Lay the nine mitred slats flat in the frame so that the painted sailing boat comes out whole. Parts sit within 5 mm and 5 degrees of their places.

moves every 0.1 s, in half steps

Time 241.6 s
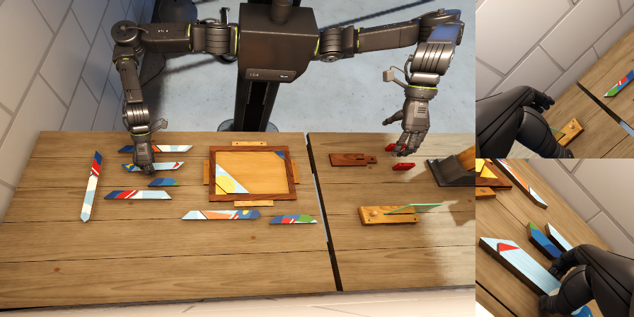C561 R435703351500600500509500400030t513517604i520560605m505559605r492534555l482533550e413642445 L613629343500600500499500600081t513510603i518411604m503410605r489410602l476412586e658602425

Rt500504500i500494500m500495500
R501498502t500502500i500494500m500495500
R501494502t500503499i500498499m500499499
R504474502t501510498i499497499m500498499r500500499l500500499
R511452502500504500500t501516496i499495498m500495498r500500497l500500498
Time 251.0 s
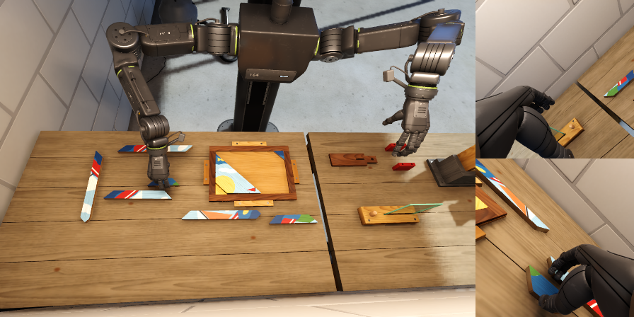C561 R451699336500600500505500400029t513518605i520560605m505560605r492534555l482533550e418631424 L613629343500600500499500600081t513510603i518411604m503410605r489410602l476412586e658602425

R494530502t500505500i500495500m500495500e500522496
R497518502t500505500i500495500m500495500e499518498
R499510503t500503499i500499500m500499500
Rt501510498i499497499m500497499r500500499l500500499
Rt501516495i499494498m500495497r500500497l500500498
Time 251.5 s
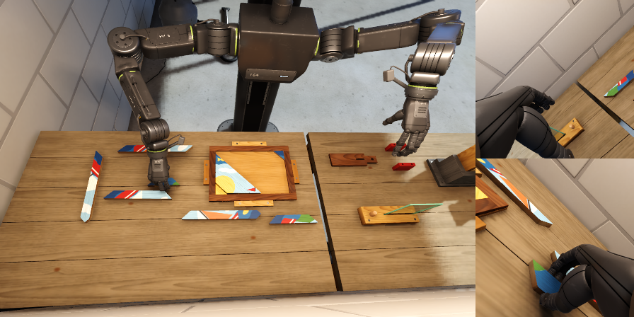C561 R450703336500600500505500400025t513520605i520558606m505558606r492534555l482533550e418634424 L613629343500600500499500600081t513510603i518411604m503410605r489410602l476412586e658602425

Rt501516495i499493498m500493497l501500498e498510501
R501496502t501516495i499492498m499492497l501500498
R504476502500502500500r500500498l501500498
R510452505t502516496r500500498l500500498
R541436512498510501500r500500498l500500498
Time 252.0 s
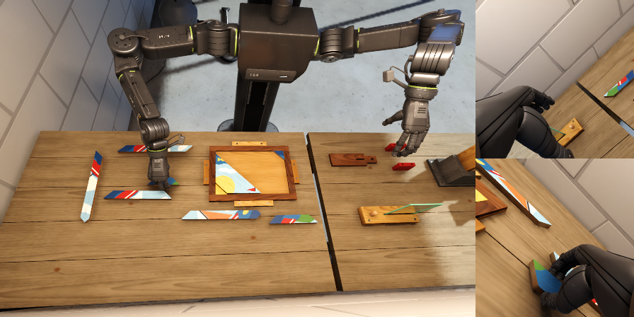C561 R450701336500600500504500400024t513521604i520557605m505558605r492533551l483533547e417635425 L613629343500600501499499600081t513510603i518411604m503410605r489410602l476412586e658602425

R575436521498516501500
R608452528499524503500r500500498l500500498
R629470534501528502500
R640486536501532502500e542470414
R645494537500532500500t501516496r499501499l500501499e556466399
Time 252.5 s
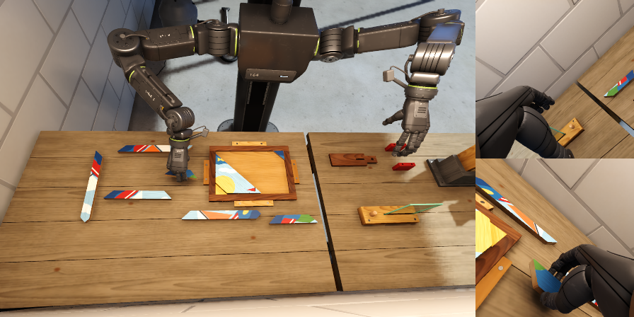C561 R469692341499600501490501401024t513521604i520557605m505557605r492533549l482533544e420632418 L613629343500600500499500600081t513510603i518411604m503410605r489410602l476412586e658602425

R645496537498532501500e573456388
R645498537500532500500e594450380
R644498538500532500500r500501499l500501499e619434378
R645500540500532500500e644420381
R644500538500532500500e671410392
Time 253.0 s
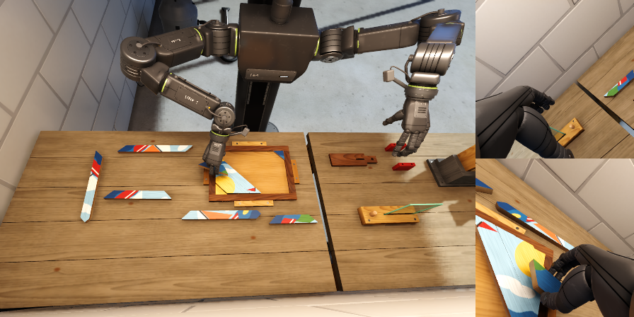C561 R498692348499600501469500405024t513521604i520557605m505557605r492535548l482535543e439621395 L613629343500600501499500600081t513510603i518411604m503410605r489410602l476412586e658602425

R644498538500532500500e690408411
R644498538501534502500e704412433
R641498538501532502500e710422457
R631498537501530502500r500501499e699434481
R619498533500526500500e678450499
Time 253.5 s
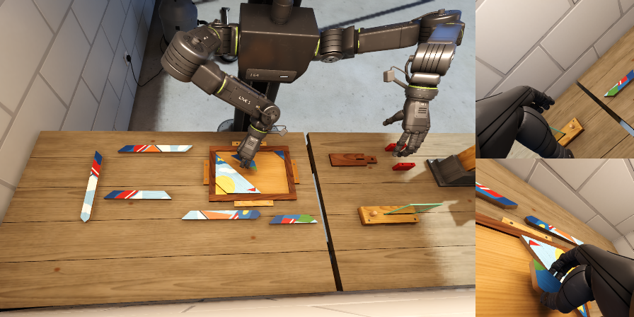C561 R525692355498600502449500414024t513521604i520557605m505557605r492535547l482535543e476605382 L614629343500600501499499600081t513510603i518411604m503410605r489410602l476412586e658602425

R602500529500524500500e644472505
R590500525500520500500e610500501
R591506527500520500500e597524495
R594512527500520500500e599530498
R578518521500518500500
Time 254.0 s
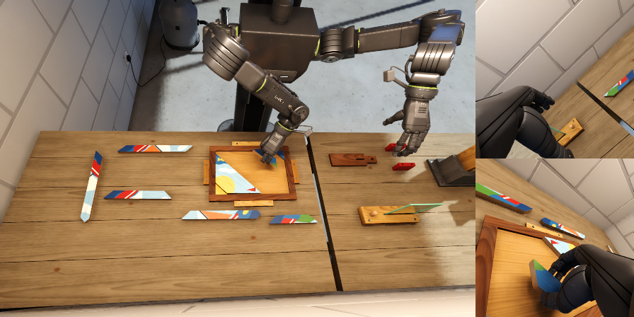C561 R544693359497600502437500423024t513521604i520557605m505557605r492536547l482535543e501604382 L613629343500600501499499600081t513510603i518411604m503410605r489410602l476412586e658602425

R551524517
R524518508
hold
hold
R499500503499500498500
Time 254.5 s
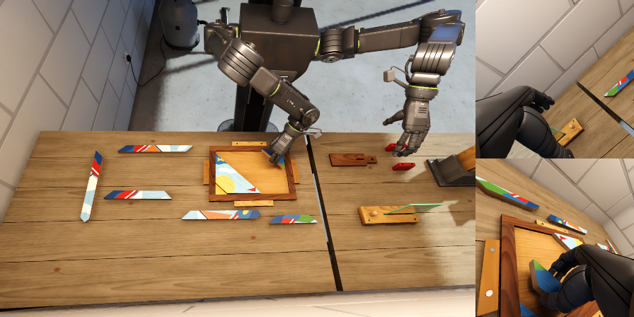C561 R551696361497600502433500426024t513521604i520557605m505557605r492536547l482535543e508607382 L613629343500600500499500600081t513510603i518411604m503410605r489410602l476412586e658602425

hold
hold
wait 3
R496500500
hold
hold
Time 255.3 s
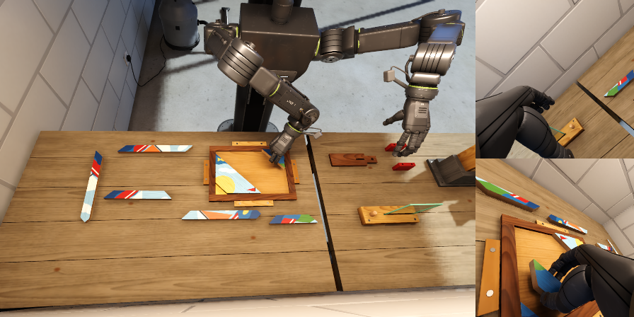C561 R551696361498600502433500426024t513521604i520557605m505557605r492536547l482535543e508607382 L614629343500600500499500600081t513510603i518411604m503410605r489410602l476412586e658602425

R497500502
hold
hold
R496514500500502500500
R497528499
R497534499e503532486
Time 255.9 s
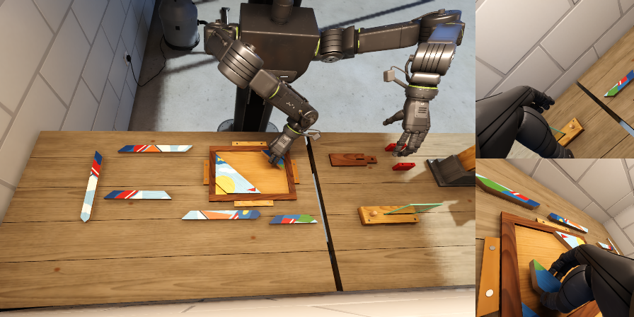C561 R551699361497600502432500426024t513521604i520557605m505557605r492536547l482535543e508608381 L614629343500600500499500600081t513510603i518411604m503410605r489410602l476412586e658602425

R497528499499502498500
R498518501
hold
hold
hold
hold
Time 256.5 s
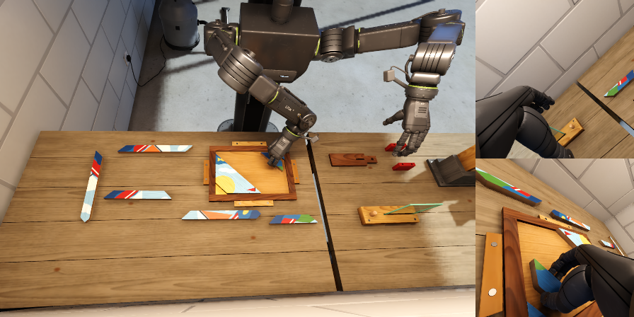C561 R551701361498600501432500427024t512521604i520557605m505557605r492536547l482535543e508612380 L614629343500600500499500600081t513510603i518411604m503410605r489410602l476412586e658602425

R497500502t500512497i499493498m500494498
R497498502502500499500t500504499i500498499m500498499
R498496501509500492500t500499500i500501500m500501500e476508492
R499492503516500485500t500499500i500501500m500501500e451518484
R500490504523500480500t500498500i500502500m500502500e437524479
R502488506524500478500t500498500i500503500m500502500e443516485
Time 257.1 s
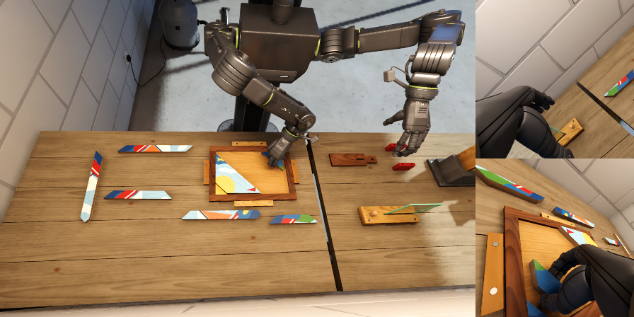C561 R551701361504600508432509427028t512519605i520559605m505559605r492536547l482535543e503613378 L614629343500600501499499600081t513510603i518411604m503410605r489410602l476412586e658602425

R502490506520500483500t500494500i500506500m500505500r500499501l500500501e461506492
Rt500491500i500508500m500509500r500498503l501498502e480498499
R495496510m500507500r500499505l500499503
R486498516i500504500e496486505
R492500524r500500502l500499505e504484507
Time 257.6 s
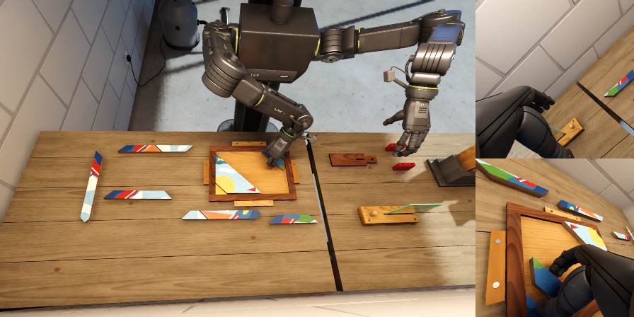C561 R551700363511598517433520428045t512510605i520568605m505568605r492534551l482534545e498613377 L614629343500600500499500600081t513510603i518411604m503410605r489410602l476412586e658602425

R503500527r500500502e515492505
R513500527e517502501
R516498525r500500502e512512497
R512498518r500500502e506518494
R509498513e500520493
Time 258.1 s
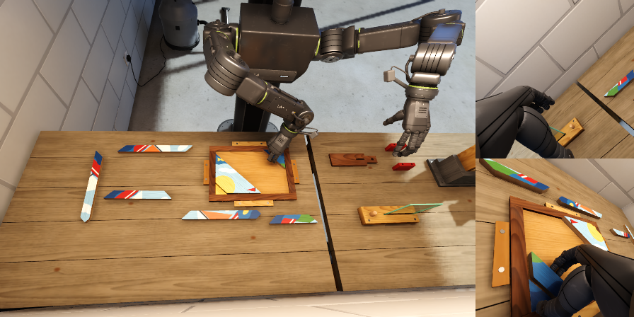C561 R553700367511598517433520428047t512509604i520569605m505568605r492534554l482532550e500613378 L614629343500600500499500600081t513510603i518411604m503410605r489410602l476412586e658602425

Re498518494
Rr500500501
hold
Ri500499500
Rm501498500
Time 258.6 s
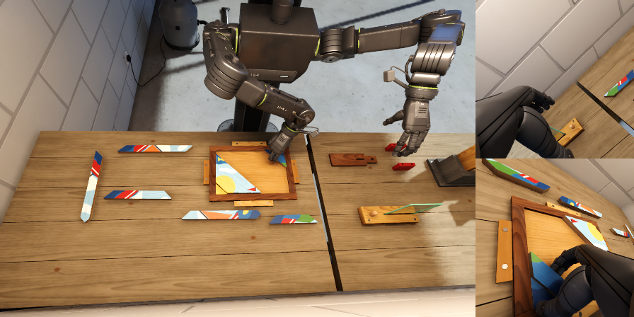C561 R554700368511598517433520428048t512509604i520569605m505570605r492534555l482532550e499615377 L614629343500600500499500600081t513510603i518411604m503410605r489410602l476412586e658602425

R498500501
Ri500499500
R492500495m500499500e499494503
R489498490e498488504
R486492490e498478508
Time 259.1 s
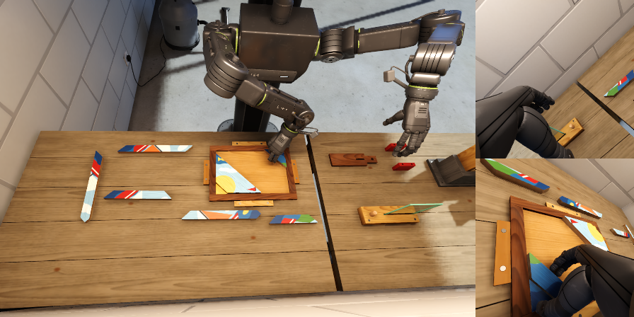C561 R553700367511598517433520428046t512509604i520569605m506568605r492534555l482532550e499614377 L614629343500600501499499600081t513510603i518411604m503410605r489410602l476412586e658602425

R490482492e499472510
R493466490m500501500e501458516
R499450484498494501500e499458517
R506450453494482502500e497468514
R513458420492468503500e499488506
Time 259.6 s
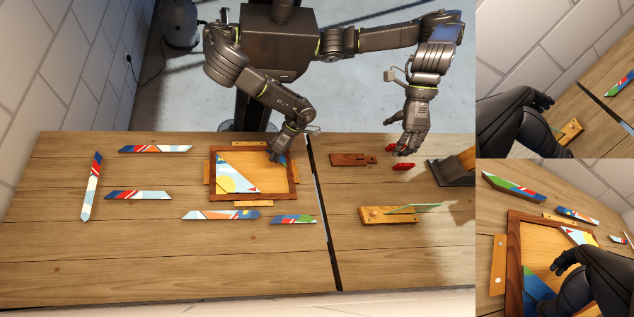C561 R553693362510598516436519425047t512509604i520568605m506569605r492534555l482532550e499607380 L614629343500600500499500600081t513510603i518411604m503410605r489410602l476412586e658602425

R517474394491458504500
R520486380489454505500
R520494375487452506500
R520496375486450504500e500546481
R520498375485450503500e497552481
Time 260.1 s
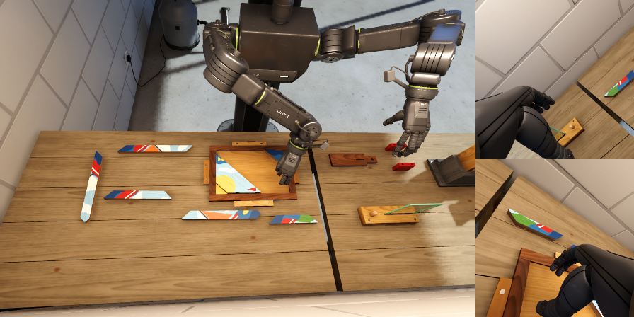C561 R557690339503599512462512408047t512509604i520568605m506569605r492534555l482532550e499611378 L614629343500600500499500600081t513510603i518411604m503410605r489410602l476412586e658602425

R518498377487452501500
R515500390487458501500
R513500406488462500500
R512502416489466498500e500554486
R513506418489466498500e497568485
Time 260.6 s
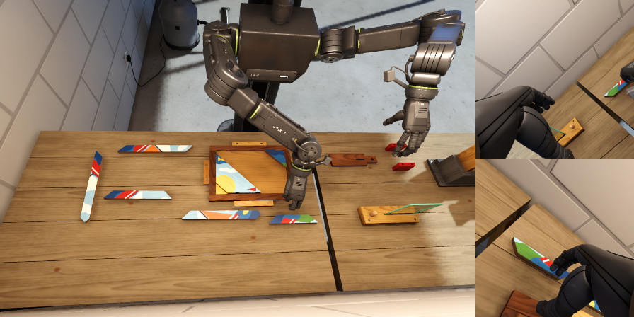C561 R560690319500600505488505401047t512509604i520568605m506569605r492534555l482532550e499620376 L614629343500600500499500600081t513510603i518411604m503410605r489410602l476412586e658602425

R512520416489466498500e504586483
R510534420490468499500e507596488
R505540442e510582493
R501536468494488499500e507560496
R500524488e505540497
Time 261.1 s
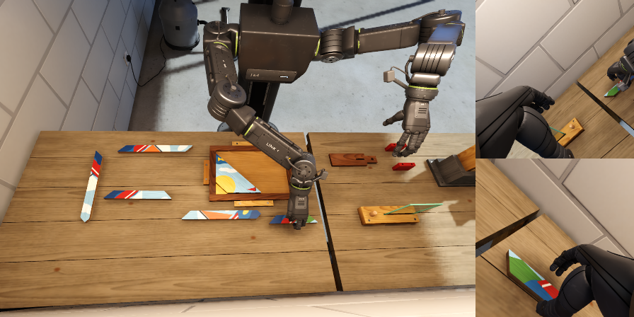C561 R562696306500600501504501400047t512509604i520568605m506569605r492534555l482532550e500634373 L614630343500600501499499600081t513510603i518411604m503410605r489410602l476412586e658602425

Re503522498
R498504501
hold
hold
hold
R498516501t500503500i500497500m500497500
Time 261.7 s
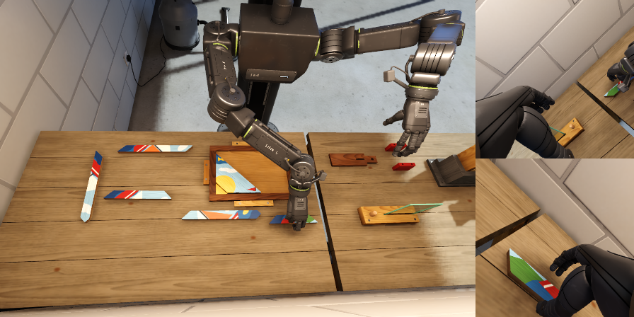C561 R562697306500600500505500400047t512509604i520568605m506569605r492534555l482532550e500637373 L614629343500600500499500600081t513510603i518411604m503410605r489410602l476412586e658602425

R497532499t500505500i500495500m500495500e506538501 Le500500500
R497538499i500495500e506542501
R496530500t500505500i500495500m500495500e504540500
R497518502t500504500i500495500m500495500e503528501
Rt500504500i500495500m500495500e498524501
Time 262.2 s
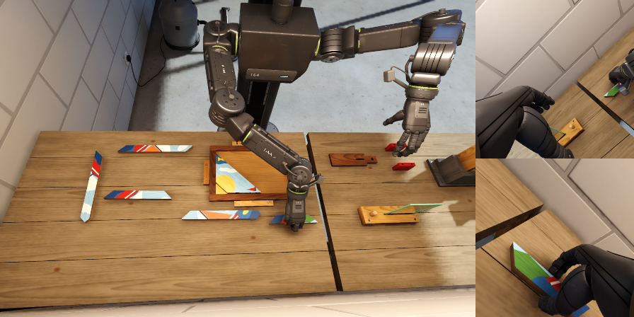C561 R562703305500600500505500400033t512516605i520561605m506562605r492534555l482532550e500642373 L614629343500600500499500600081t513510603i518411604m503410605r489410602l476412586e658601425

Rt500504500i500495500m500495500
Rt500504500i500495500m500495500
Rt500505500i500495500m500495500
R497492502t500501500i500499500m500499500
R496472505500502500500t501507499i499498499m499498499r500500499
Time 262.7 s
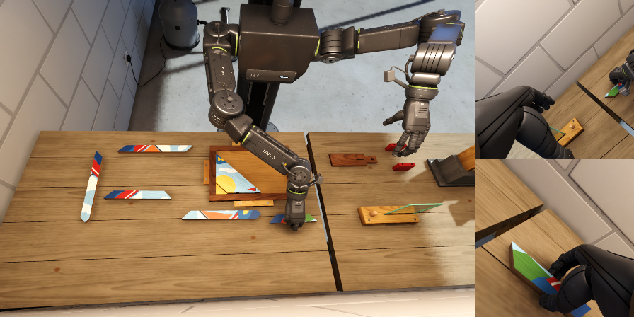C561 R562703305500600500505500400026t512518605i520556606m506557606r492534555l482532550e500644373 L614629343500600501499499600081t513510603i518411604m503410605r489410602l476412586e658602425

R494448513500506500500t501513497i499495499m499495498r500500497l501501498
R486434540500518500500t502517496i499493498m499493497e473452496 Le501500497
R474436574500530500500t501515496i499492498e462436496
R465452601500542500500t501516496i499490497m500491497r500500498l500500498e460424500
R457472618500550500500r500500498e470414505
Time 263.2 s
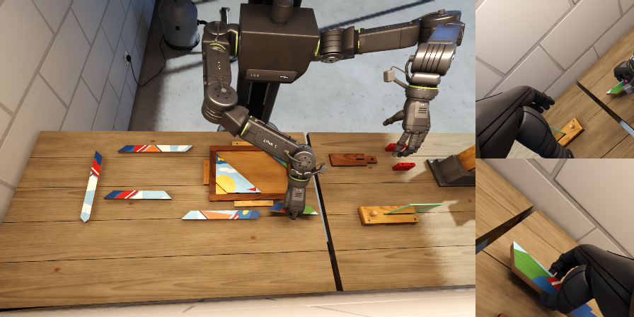C561 R559693314500600500492500400024t512520605i520556605m505556605r492534552l483533547e494635373 L614629343500600501499499600081t513510603i518411604m503410605r489410602l476412586e658602425

R454488625501554502500i499491498r500500498l500500498e489404512
R453496626501554502500e505398518
R452500624503554501500r500500498l500501498e521396525
R453500619503552501500e532398532
R459500603501546502500e535412532
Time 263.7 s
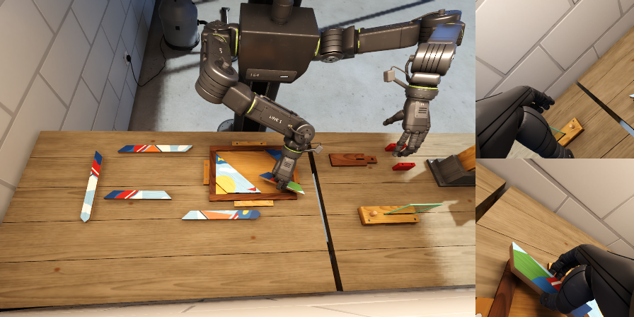C561 R551692337501600499459500409024t512520605i520556606m505556605r492534549l482534544e494616376 L614629343500600501499499600081t513510603i518411604m503410605r489410602l476412586e658602425

R464500588502538503500r500501498l500501499e536432529
R465504587502538503500e529454522
R465510589501540502500e519472514
R472518575501534502500
R479524552m500493498r499501499l500500499
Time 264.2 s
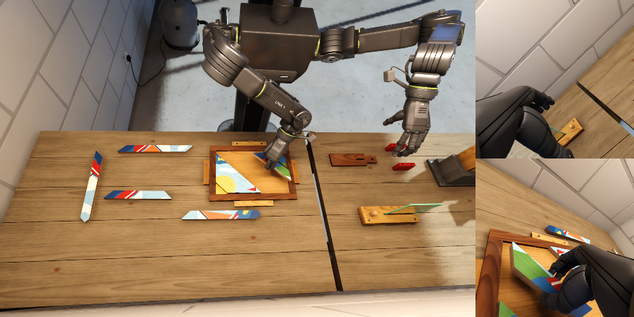C561 R545693354500600499437499423024t512520605i520556606m505556605r492535548l482535543e498606380 L614629343500600501499499600081t513510603i518411604m503410605r489410602l476412586e658602425

R489520526503512501500
hold
hold
hold
R498500504
hold
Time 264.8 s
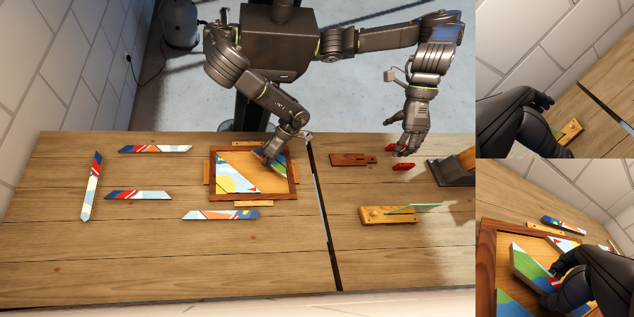C561 R544696357500600500433500426024t512520605i520556606m506556606r491536547l482535542e499608380 L614629343500600500499500600081t513510603i518411604m503410605r489410602l476412586e658602425

R498502504
R496516500499500498500e497518492
R494530499e499530487
R494534499496502498500e499532487
R497530499e502530489
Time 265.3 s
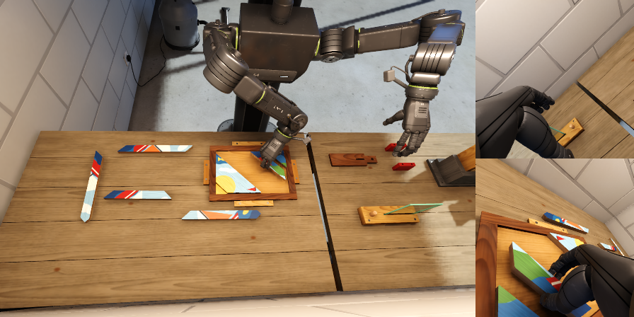C561 R543700357501600500432500426024t512520605i520556606m506556606r491536547l482535542e499611378 L614629343500600500499500600081t513510603i518411604m503410605r489410602l476412586e658602425

hold
R499508503500500500500
hold
hold
hold
Rt501512497i499494498m499494498
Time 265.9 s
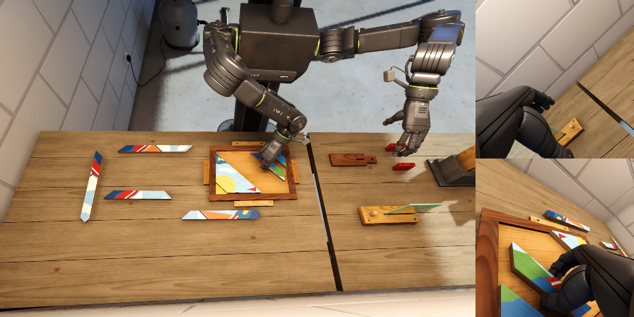C561 R543702357501600499432500426024t512520605i520556606m506556606r491536547l482535542e499613378 L614629343500600500499500600081t513510603i518411604m503410605r489410602l476412586e658602425

R497498499501500497500t500504499i500498499m500498499
R498494501507500493500t500499500i500501500m500501500e487490501
R499490503516500485500t500499500i500501500e477478505
R503486508522500479500t500499500i500502500m500502500e467480505
R508486512525500477500t500498500i500503500m500503500e461488502
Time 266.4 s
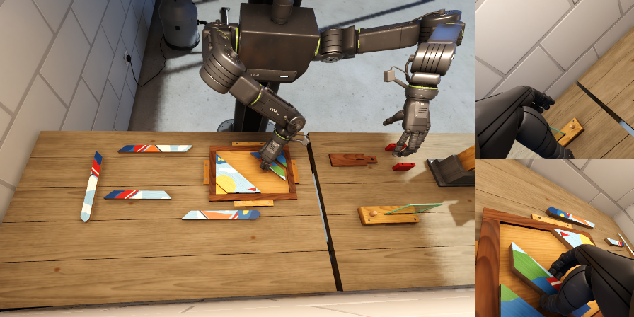C561 R544701357508599507433511427028t512517605i520558605m506558606r491536547l482535542e496611378 L614629343500600500499500600081t513510603i518411604m503410605r489410602l476412586e658602425

R515490519t500495500i500506500m500506500r500499501l500500501
R518494524512500490500t500491500i500510500m500510500r500498503
R520498527t501494500r500499505l500499503
R520498527t501490500l501498505
R518500524t500486501r500500502
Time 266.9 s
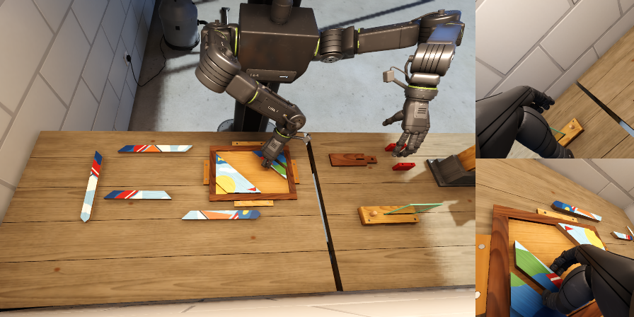C561 R547699361514598514433520428031t513525602i520568605m506569606r491534552l482533547e494610378 L613629342500600501499499600081t513510603i518411604m503410605r489410602l476412586e658602425

R515502519t500480502r500500502l500500503
R513504516t500475502l500500501
Rt500470502r500500502l500500501
R508504512500498500500t500466502r500500502
Rt500462502l501500501
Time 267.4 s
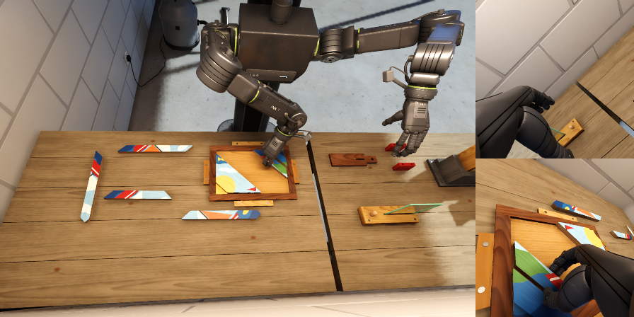C561 R548699362514598514433520428029t513527601i520569605m506569606r491534554l482533549e495610378 L613629343500600501499499600081t513510603i518411604m503410605r489410602l476412586e658602425

Rt500459500
R509508511t500456499r500500501
R509508511t500453497l500500501
R506510506t500454496
R498504497t500483497
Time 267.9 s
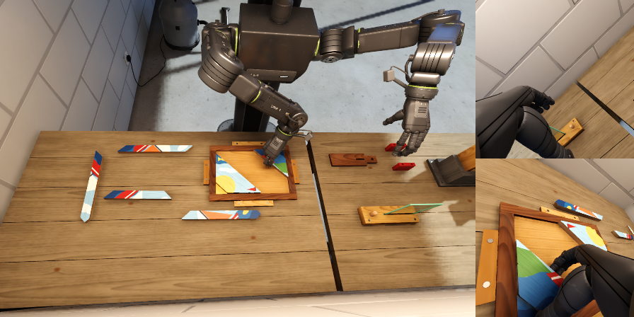C561 R549700363514598514434520428072t514485601i520569605m506570606r491534555l482533550e496610378 L614629343500600500499500600081t513510603i518411604m503410605r489410602l476412586e658602426

R489492490t499517502
R486484490t499524503
R484466489500498500500
R479450482498494501500t500509500e478462517
R456448457495482503500e455458519
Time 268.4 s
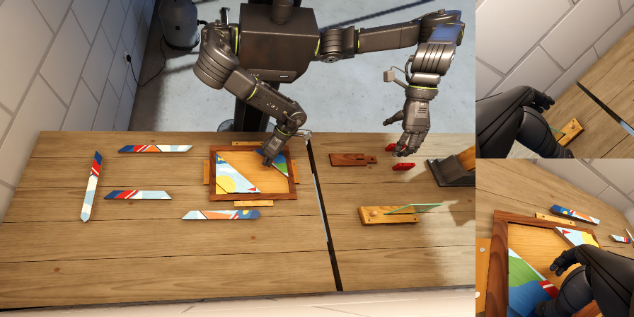C561 R546695360514598514435520426048t513509604i520569605m506569606r491534555l482533550e493608379 L614629343500600501499499600081t513510603i518411604m503410605r489410602l476412586e658602425

R430458429493470504500e433466517
R406474406492460505500e413484513
R394488395490454507500
R389494391490452507500e394520509
R388498389488452508500e383544507
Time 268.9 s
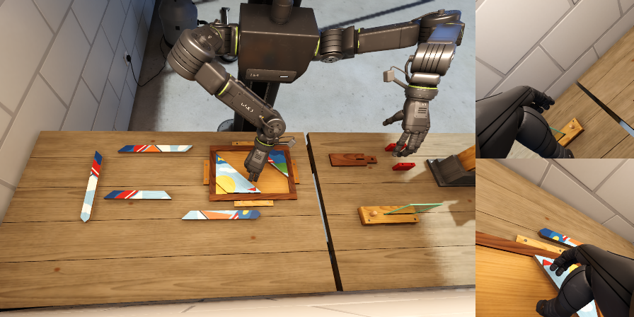C561 R528690341507599512457513411046t513510605i520569605m506569606r491534555l482533550e477604382 L613629343500600500499500600081t513510603i518411604m503410605r489410602l476412586e658602425

R388498389487452506500e378566507
R386500390486454504500e384568513
R396500401486458504500e404562517
R406500413488464503500e423558517
R421502425489468502500e440550515
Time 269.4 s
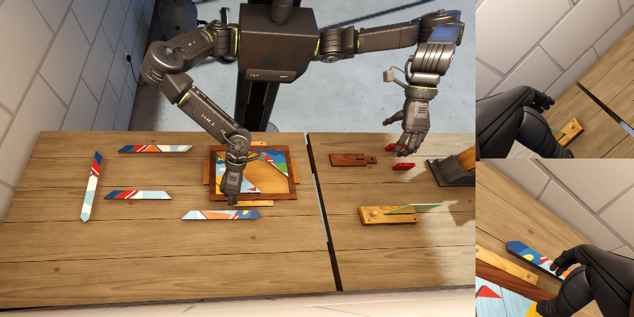C561 R509690321501600506484506401046t513510605i520569605m506569606r491534555l482533550e456615384 L613629343500600500499500600081t513510603i518411604m503410605r489410602l476412586e658602425

R427506431491470501500
R428518430491470501500
R431530433491472501500
R446536449491478501500
R467534471
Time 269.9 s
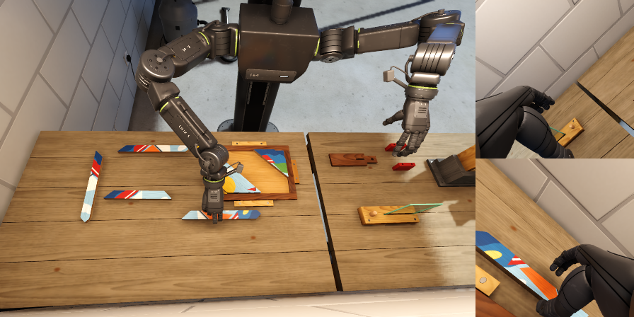C561 R496695309500600501502501400046t513510605i520569605m506569606r491534555l482533550e449623386 L613629343500600500499500600081t513510603i518411604m503410605r489410602l476412586e658602425

R486524490
hold
hold
R500500500500500500500
hold
